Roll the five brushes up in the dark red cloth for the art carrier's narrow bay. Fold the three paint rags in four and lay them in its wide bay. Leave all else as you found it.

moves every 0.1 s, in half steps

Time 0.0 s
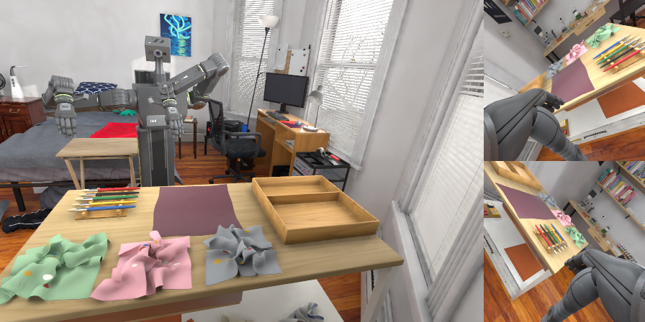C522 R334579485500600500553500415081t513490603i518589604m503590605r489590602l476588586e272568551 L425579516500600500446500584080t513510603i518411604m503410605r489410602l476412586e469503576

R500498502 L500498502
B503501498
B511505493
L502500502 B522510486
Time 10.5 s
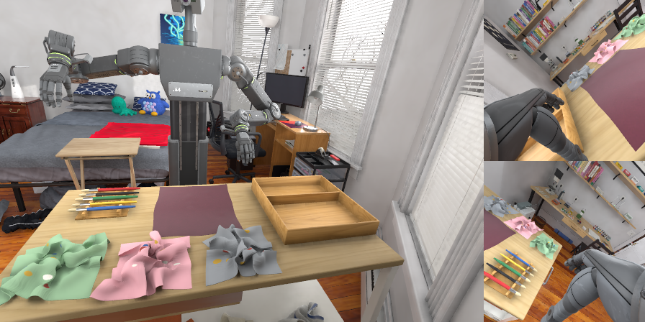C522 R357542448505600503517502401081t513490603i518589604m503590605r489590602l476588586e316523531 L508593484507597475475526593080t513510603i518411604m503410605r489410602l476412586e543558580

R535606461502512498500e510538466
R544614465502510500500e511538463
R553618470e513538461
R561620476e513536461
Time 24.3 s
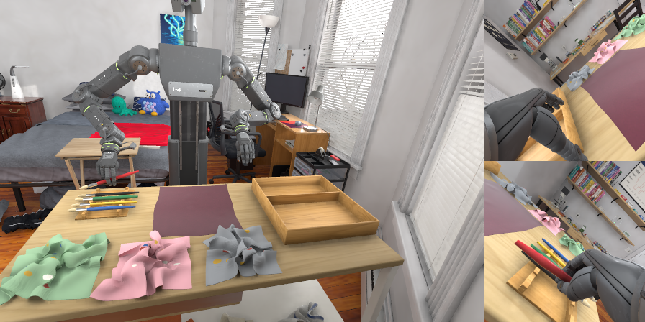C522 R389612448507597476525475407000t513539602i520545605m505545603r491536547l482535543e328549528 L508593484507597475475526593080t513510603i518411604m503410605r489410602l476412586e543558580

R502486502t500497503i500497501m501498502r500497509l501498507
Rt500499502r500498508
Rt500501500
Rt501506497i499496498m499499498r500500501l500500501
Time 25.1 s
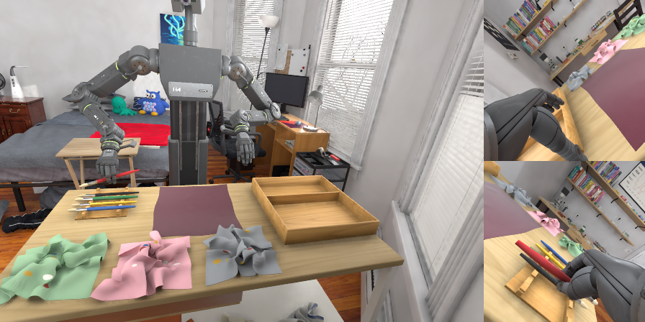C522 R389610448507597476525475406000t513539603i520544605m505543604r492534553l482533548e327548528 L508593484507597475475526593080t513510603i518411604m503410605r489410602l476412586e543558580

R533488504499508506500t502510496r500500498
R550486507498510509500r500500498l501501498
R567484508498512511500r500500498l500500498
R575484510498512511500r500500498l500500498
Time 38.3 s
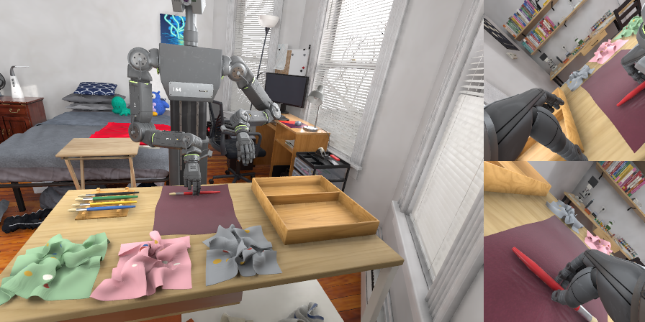C522 R465621457501600497526497403009t513522605i521544606m505544606r492535551l482534547e391581517 L508593484506597475475526593080t513510603i518411604m503410605r489410602l476412586e543558580

hold
R500500500
R499500496
R501500492
R500502490
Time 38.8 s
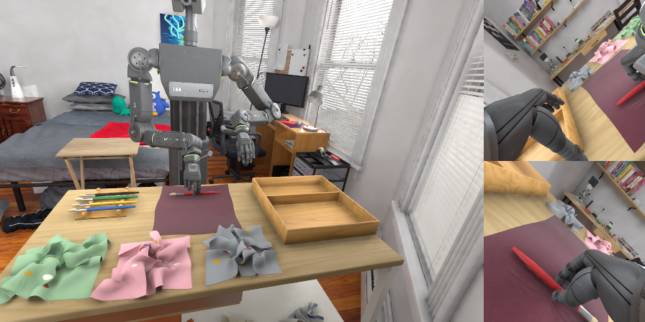C522 R465621456501600497526497403009t513522605i521544606m505544606r492535551l482534547e392581517 L508593484506597475475526593080t513510603i518411604m503410605r489410602l476412586e543558580

R502502489
R501502492
hold
hold
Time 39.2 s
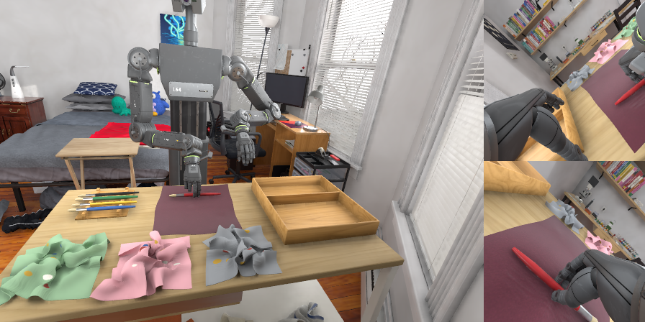C522 R465622455501600497526497403009t513522605i521544606m505544606r492535551l482534547e393581516 L508593484506597475475526593080t513510603i518411604m503410605r489410602l476412586e543558580

hold
Rt500507498i499497499
Rt500503500i500499500m500499500
Rt500499500i500501500m500501500
Rt500499500i500501500m500501500
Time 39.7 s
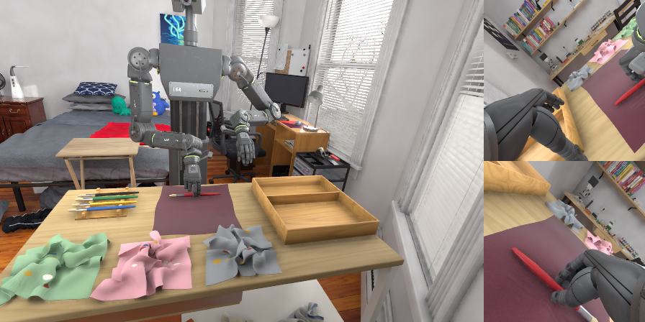C522 R465621455501600497526497403011t513521606i521545606m505545607r492535551l482534547e393581516 L508593484506597475475526593080t513510603i518411604m503410605r489410602l476412586e543558580

Rt500498500i500502500m500502500
Rt500498500i500503500m500503500
Rt500496499i500507499m500507499r500500501
Ri500511500m500511499r500500502l500500501
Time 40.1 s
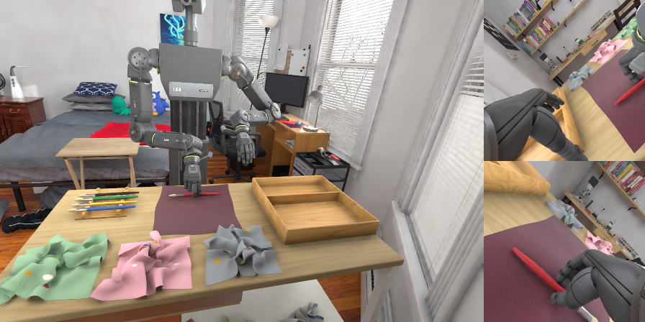C522 R465622455501600497526497403019t513518605i521550606m505550606r492535551l482534547e393581516 L508593484506597475475526593080t513510603i518411604m503410605r489410602l476412586e543558580

Rt500500499i499509499m500509499
Rt500504500i499505500m500505500r500500502l500500501
Rt500505500l500500501
Rr500500502l500500501
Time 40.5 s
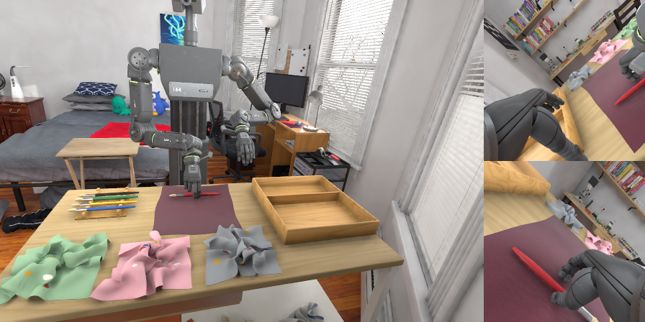C522 R465622455501600497526497403023t513521605i520557605m505557606r492534554l482534548e393581516 L508593484506597475475526593080t513510603i518411604m503410605r489410602l476412586e543558580

Rr500499502l501499502
Ri500499500
R498496500
R496490501
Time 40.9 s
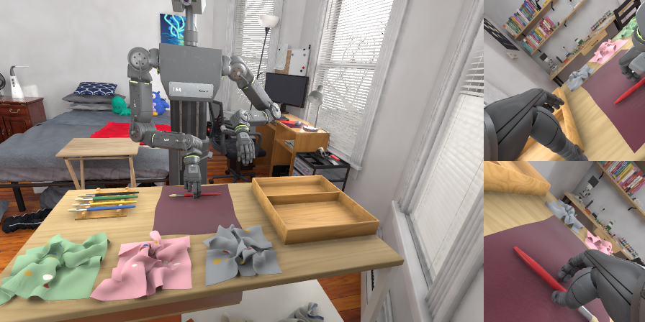C522 R465621455501600497526497403022t513522605i520556605m505557606r492534555l482533550e393581516 L508593484506597475475526593080t513510603i518411604m503410605r489410602l476412586e543558580

R496480501
R492470501
R490460502
R490460502
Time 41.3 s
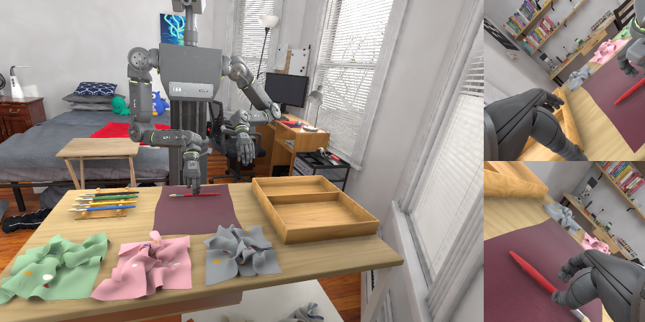C522 R465617454501600497526497403021t513522605i520556605m505557606r492534555l482533550e392581516 L508593484506597475475526593080t513510603i518411604m503410605r489410602l476412586e543558580

R492466501
hold
R496488501
hold
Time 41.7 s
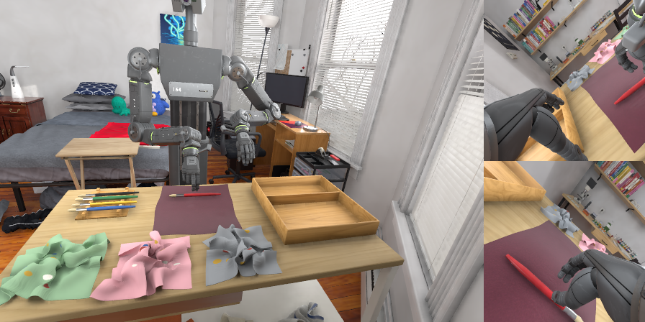C522 R464613454501600497526497403021t513522605i520556605m505557606r492534555l482533550e392581516 L508593484506597475475526593080t513510603i518411604m503410605r489410602l476412586e543558580

hold
hold
R490496500498500500500
R477490498496500501500e477500494
R458482494494500499500
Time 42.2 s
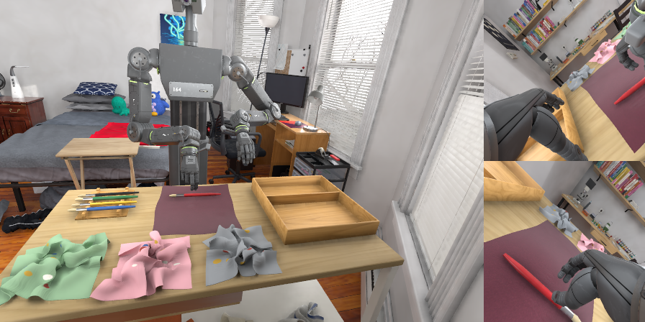C522 R462612454501600496526496403021t513522605i520556605m505557606r492534555l482533550e391581515 L508593484506597475475526593080t513510603i518411604m503410605r489410602l476412586e543558580

R441478491491500498500
R429478489491500498500
R422482488491500498500
R418488487491500498500
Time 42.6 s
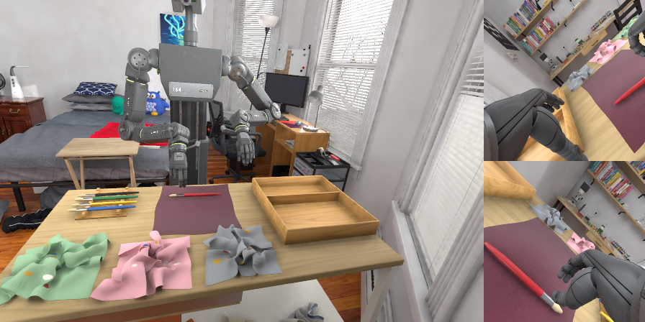C522 R451609452502600491526491404021t513522605i520556605m505557606r492534555l482533550e381580516 L508593484506597475475526593080t513510603i518411604m503410605r489410602l476412586e543558580

R414494484489500498500
R403498483487500498500
R395500481487500496500
R385502481487500496500e391460518
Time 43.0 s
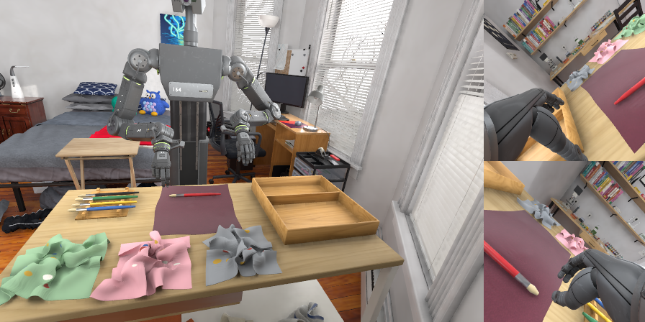C522 R436609448504599485526484405021t513522605i520556605m505557606r492534555l482533550e367577519 L508593484506597475475526593080t513510603i518411604m503410605r489410602l476412586e543558580

R380502480487500496500
R376502480487500496500
R378502480487500496500
R383502481487500496500
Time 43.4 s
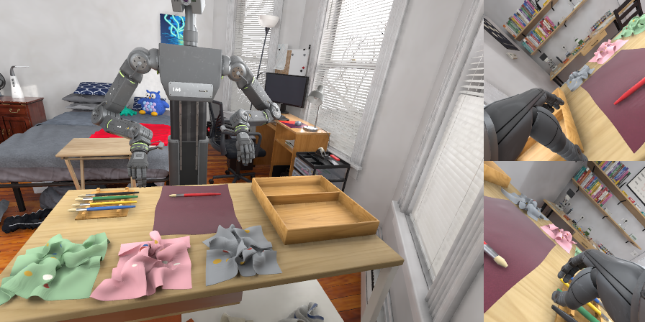C522 R416609444506597477525477406021t513522605i520556605m505557606r492534555l482533550e349569522 L508593484506597475475526593080t513510603i518411604m503410605r489410602l476412586e543558580

R387502482487500498500
R397502483489500498500e432444519
R410504486492500499500e446450514
R428504487494502499500e459460512
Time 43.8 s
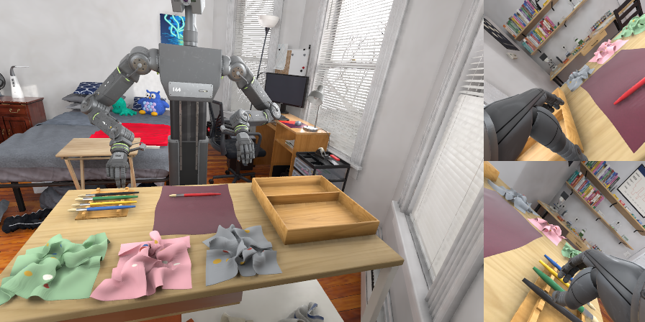C522 R399610441508596472525471408021t513522605i520556605m505557606r492534555l482533550e337560525 L508593484506597475475526593080t513510603i518411604m503410605r489410602l476412586e543558580

R443506490
R460510493496502501500
R473514497498500500500
R482522499
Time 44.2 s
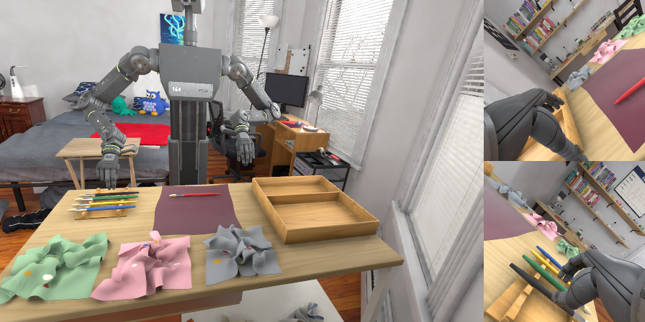C522 R392611440508595470525469408021t513522605i520556605m505557606r492534555l482533550e333556527 L508593484507597475475526593080t513510603i518411604m503410605r489410602l476412586e543558580

R486528499
R487532498
R490532500
R492526499
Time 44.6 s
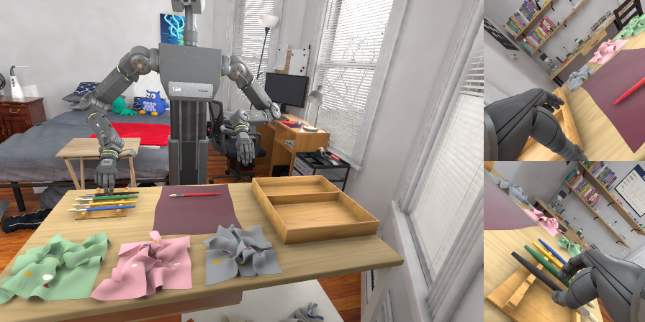C522 R390616440508595470525469408021t513522605i520556605m505557606r492534555l482533550e335557528 L508593484507597475475526593080t513510603i518411604m503410605r489410602l476412586e543558580

R494520501
hold
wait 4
R500500500
hold
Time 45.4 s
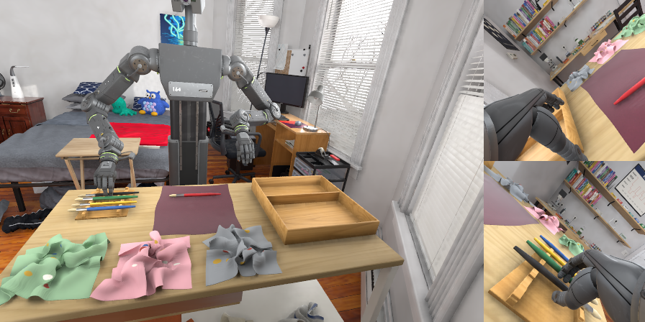C522 R390619439508595470525469408021t513522605i520556605m505557606r492534555l482533550e336558528 L508593484507597475475526593080t513510603i518411604m503410605r489410602l476412586e543558580

R502500502
hold
hold
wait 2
Rt500505500i500495500m500494500
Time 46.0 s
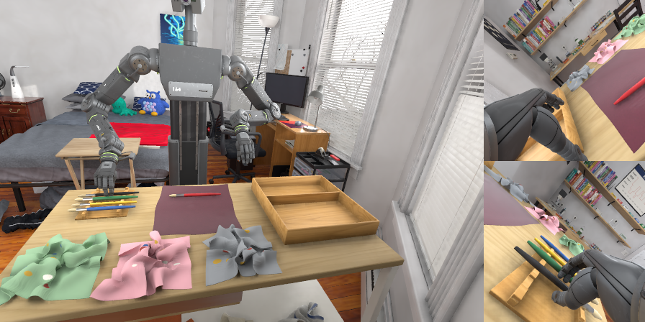C522 R390619440508595470525469408021t513522605i520556605m505557606r492534555l482533550e336558528 L508593484507597475475526593080t513510603i518411604m503410605r489410602l476412586e543558580

hold
Rt500506500i500494500m500494500
Rt500505500i500494500m500494500
Rt500505500i500494500m500494500
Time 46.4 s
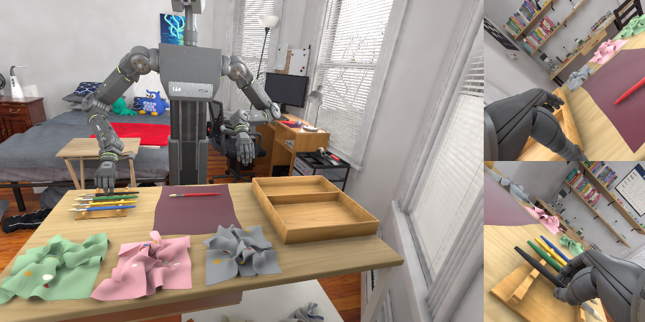C522 R390619440508595470525469408009t513528605i520550606m506550606r492534555l482533550e336558528 L508593484507597475475526593080t513510603i518411604m503410605r489410602l476412586e543558580

Rt500502499i500498499m500498499
Rt500506498i499498499m499498498r500500499l500500499
Rr500500498l500500498
Rt501507498i500497499m500497499
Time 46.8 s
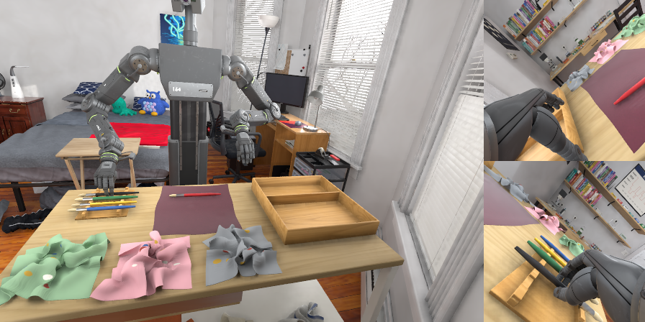C522 R390619440508595470525469408008t513528605i520549606m505549605r492534554l482533549e336558528 L508593484507597475475526593080t513510603i518411604m503410605r489410602l476412586e543558580

Ri500496499r500500498l500500498
hold
hold
Rr499501499l500501499
hold
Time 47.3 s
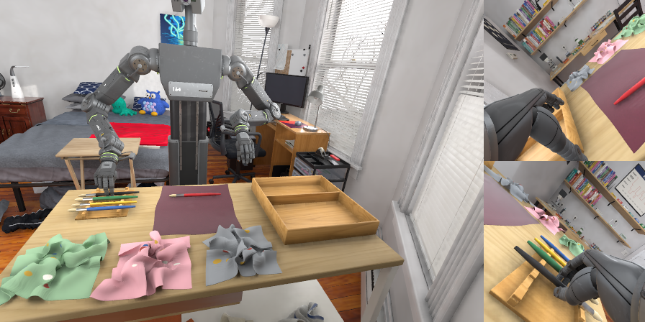C522 R390619440508595470525469408007t513528605i520548606m506549606r491534552l482534546e336558528 L508593484507597475475526593080t513510603i518411604m503410605r489410602l476412586e543558580

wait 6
R500494500
R500486502
R500476502
R502470502
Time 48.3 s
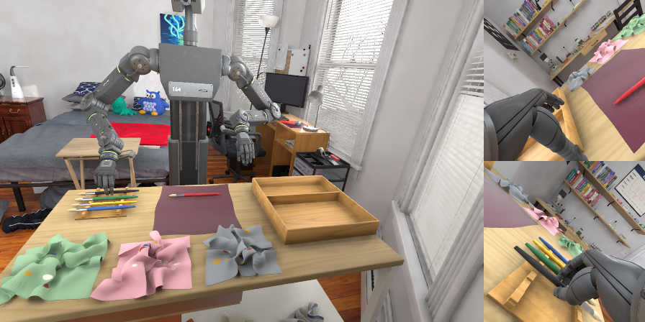C522 R390616440508595470525469408007t513528605i520548606m506549606r491534552l482534546e335558528 L508593484507597475475526593080t513510603i518411604m503410605r489410602l476412586e543558580

R502468502502500500500
R505470503
R507478503502500502500
R513486504504500501500
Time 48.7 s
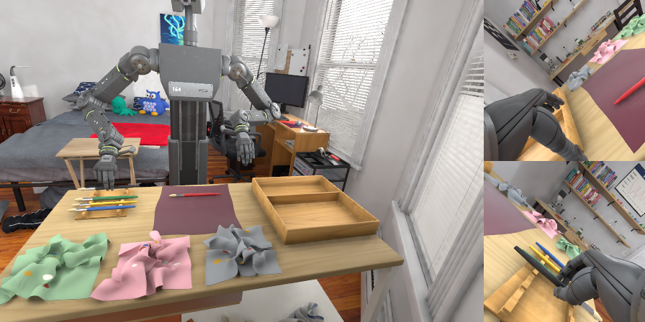C522 R391612440507596471525470408007t513528605i520548606m506549606r491534552l482534546e333555527 L508593484507597475475526593080t513510603i518411604m503410605r489410602l476412586e543558580

R525492503504500501500
R542494504506500501500
R560496507506500501500
R577496510507500503500e540540476
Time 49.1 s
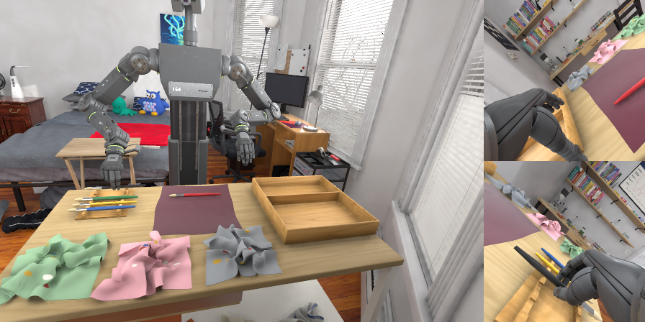C522 R398611441507597475525474407007t513528605i520548606m506549606r491534552l482534546e335557525 L508593484507597475475526593080t513510603i518411604m503410605r489410602l476412586e543558580

R592498513509502502500e554550476
R604498513511502502500
R615498515511502502500
R623496516511500502500
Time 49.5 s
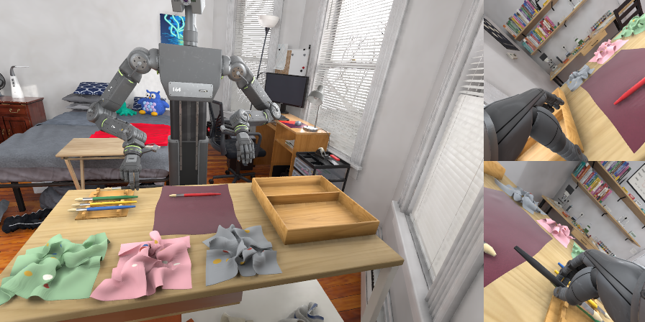C522 R415612443505598480524479405007t513528605i520548606m506549606r491534552l482534546e345566521 L508593484507597475475526593080t513510603i518411604m503410605r489410602l476412586e543558580

R627496515511500502500
R627496517513500502500
R625496515513502502500
R621496516511502502500e611534471
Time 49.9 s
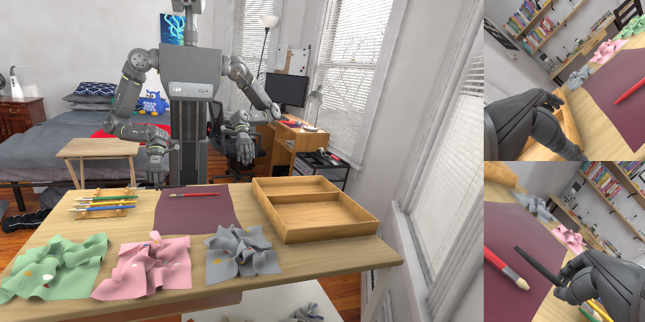C522 R435611445503599487523486404007t513528605i520548606m506549606r491534552l482534546e363576517 L508593484507597475475526593080t513510603i518411604m503410605r489410602l476412586e543558580

R614496513511502502500
R606498513511500502500
R594498511511500502500
R581498509508500501500
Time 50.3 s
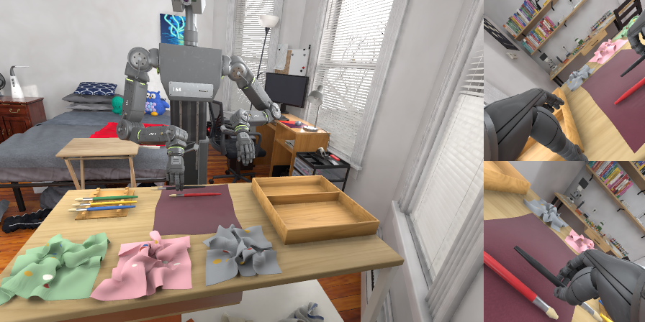C522 R453611447501600493523492403007t513528605i520548606m506549606r491534552l482534546e380579513 L508593484506597475475526593080t513510603i518411604m503410605r489410602l476412586e543558580

R563498509506502501500
R548500507506502501500
R538506505
R531514502506500501500
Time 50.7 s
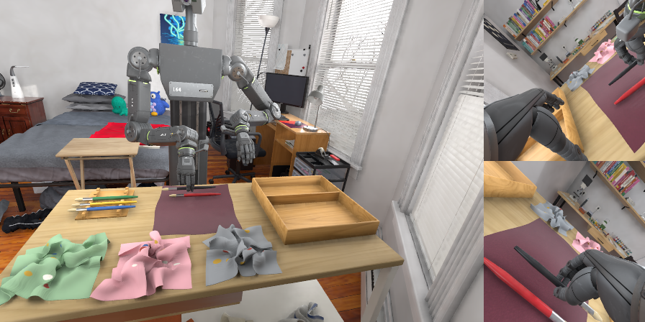C522 R461612448500600496522496403007t513528605i520548606m506549606r491534552l482534546e390580511 L508593484506597475475526593080t513510603i518411604m503410605r489410602l476412586e543558580

R527520501
R527524501504500501500
R523526504504500499500
R519524505504500499500
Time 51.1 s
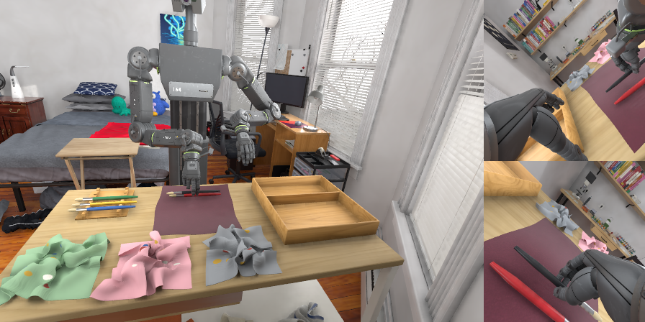C522 R466616449500600499522499402007t513528605i520548606m506549606r491534552l482534546e395580510 L508593484506597475475526593080t513510603i518411604m503410605r489410602l476412586e543558580

R513520504
R508514501
R504508501
hold
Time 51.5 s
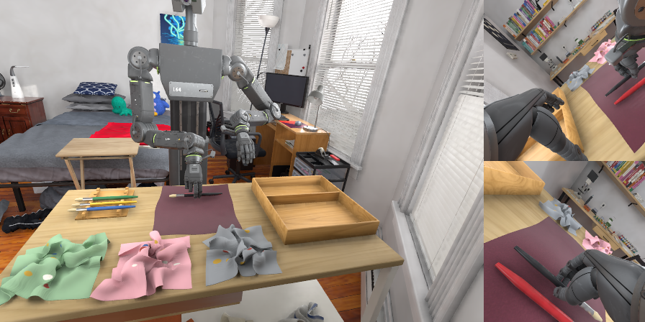C522 R468618449500600500522500402007t513528605i520548606m506549606r491534552l482534546e397579510 L508593484506597475475526593080t513510603i518411604m503410605r489410602l476412586e543558580

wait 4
R496498501
hold
hold
R496500501
hold
hold
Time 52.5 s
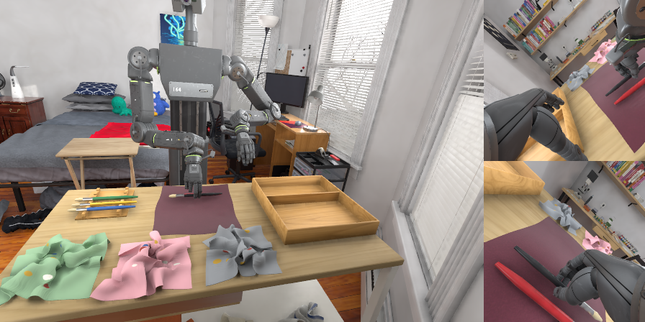C522 R467619449500600500522500402007t513528605i520548606m506549606r491534552l482534546e396580510 L508593484506597475475526593080t513510603i518411604m503410605r489410602l476412586e543558580

R498502502
R498506502
R498510502
R498512500
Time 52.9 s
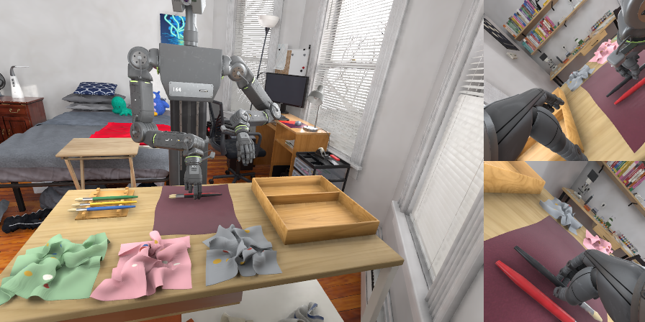C522 R467620449500600500522500402007t513528605i520548606m506549606r491534552l482534546e396580511 L508593484506597475475526593080t513510603i518411604m503410605r489410602l476412586e543558580

R498512500
R498510500500502500500
hold
hold
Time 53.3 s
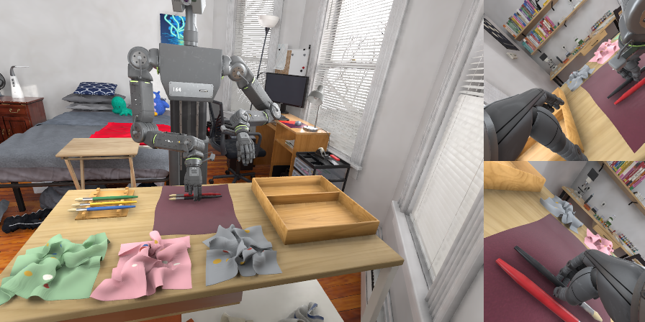C522 R467622449500600500521500402007t513528605i520548606m506549606r491534552l482534546e397580511 L508593484506597475475526593080t513510603i518411604m503410605r489410602l476412586e543558580

R498500502500500500500
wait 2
Rt501503499i499498499m500498499
Rt500501500i500499500m500499500
Rt500499500i500501500m500501500
